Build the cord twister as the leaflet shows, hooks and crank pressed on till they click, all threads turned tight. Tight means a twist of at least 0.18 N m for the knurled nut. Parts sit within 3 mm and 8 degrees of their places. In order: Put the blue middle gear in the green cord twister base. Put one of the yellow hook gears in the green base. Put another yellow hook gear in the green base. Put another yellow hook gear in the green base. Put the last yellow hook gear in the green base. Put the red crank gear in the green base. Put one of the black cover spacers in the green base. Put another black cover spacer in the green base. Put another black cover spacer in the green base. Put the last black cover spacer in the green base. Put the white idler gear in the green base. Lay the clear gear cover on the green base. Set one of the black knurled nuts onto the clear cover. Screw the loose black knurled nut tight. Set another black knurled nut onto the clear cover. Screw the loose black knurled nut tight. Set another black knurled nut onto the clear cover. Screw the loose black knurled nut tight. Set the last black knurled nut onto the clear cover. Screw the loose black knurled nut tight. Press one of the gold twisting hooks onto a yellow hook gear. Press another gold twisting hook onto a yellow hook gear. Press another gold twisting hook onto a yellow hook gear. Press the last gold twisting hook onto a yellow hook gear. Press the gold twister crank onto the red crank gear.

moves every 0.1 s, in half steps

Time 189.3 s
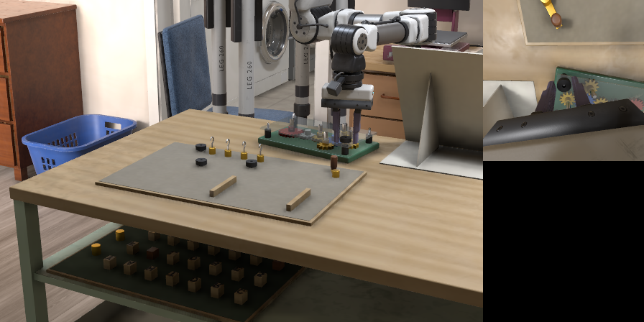C518 R560632692501600500401501517032e613579764

R499500502500388500500
R500500500500388500500e498492499
R500500500500388500500
R500498500499390502500e501488503
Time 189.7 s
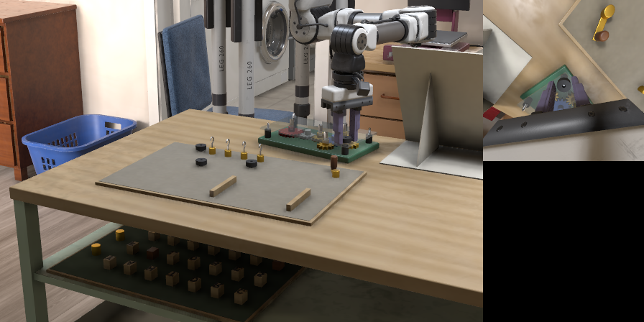C518 R560632692501600500418501443032e613578764

R500500500499390502500
R500500500500390500500e499488502
R500500500500388500500
R500500500500388500500e499486502
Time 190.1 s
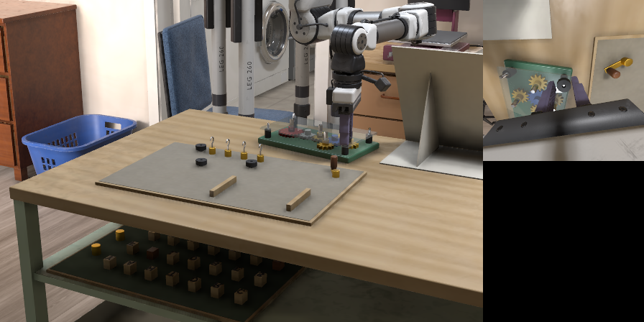C518 R560632692501600500470500405032e613576764

R501500498500390500500
R501500498500396500469e497486501
R500500500500428500500
R500498500500466500500
